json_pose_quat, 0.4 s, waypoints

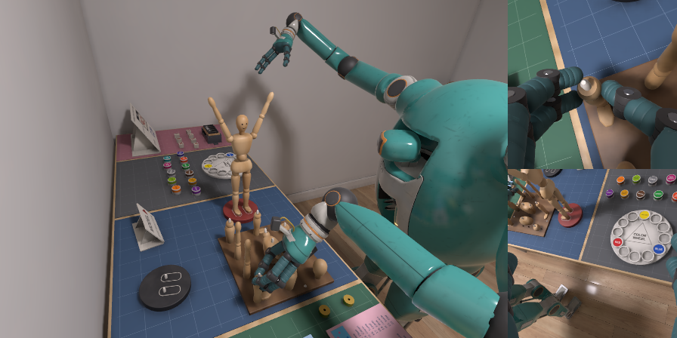R 442 -500 419, 43 61 -67, 61 -74 -28, 126, tips 0 -75 146, 12 74 147, -12 74 147. L 525 232 86, 67 17 -72, 0 -97 -22, 14, tips 0 16 146, 12 -16 146, -12 -16 146. Base. Camera 580 623 584, -6 -87 -49, -100 5 4
{"right": {"position": [0.442, -0.500, 0.419], "rotation": [0.254, -0.875, -0.257, -0.321], "gripper": 0.126, "thumb": [0.000, -0.075, 0.146], "index": [0.012, 0.074, 0.147], "middle": [-0.012, 0.074, 0.147]}, "left": {"position": [0.525, 0.232, 0.086], "rotation": [0.105, -0.928, 0.040, -0.356], "gripper": 0.014, "thumb": [0.000, 0.016, 0.146], "index": [0.012, -0.016, 0.146], "middle": [-0.012, -0.016, 0.146]}, "base": [0.000, 0.000, 0.000]}

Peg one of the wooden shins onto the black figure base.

{"left": {"position": [0.525, 0.231, 0.092], "gripper": 0.011, "thumb": [0.000, 0.014, 0.145], "index": [0.012, -0.015, 0.147], "middle": [-0.012, -0.014, 0.146]}}
